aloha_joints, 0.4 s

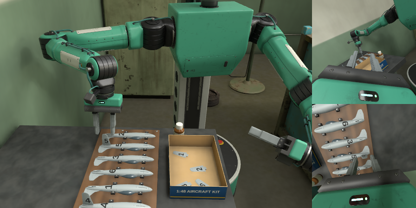R joints 74 83 -70 118 82 -89 -134, 486 -463 78, 15 -5 -99, -19 -98 3, 39. L joints 68 4 -58 38 -27 101 -126, 660 -51 154, -61 -77 17, -69 41 -60, 39. Torso joints 491. Camera 1199 -401 589, -85 13 -51, 15 99 0
[1.195, 0.078, -1.004, 0.658, -0.472, 1.768, -2.197, 0.36, 1.283, 1.445, -1.216, 2.060, 1.440, -1.558, -2.344, 0.36, 0.491]

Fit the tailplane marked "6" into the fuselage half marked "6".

[1.196, 0.077, -1.003, 0.656, -0.471, 1.768, -2.195, 0.36, 1.405, 1.260, -1.221, 1.989, 1.481, -1.669, -1.765, 0.33, 0.489]
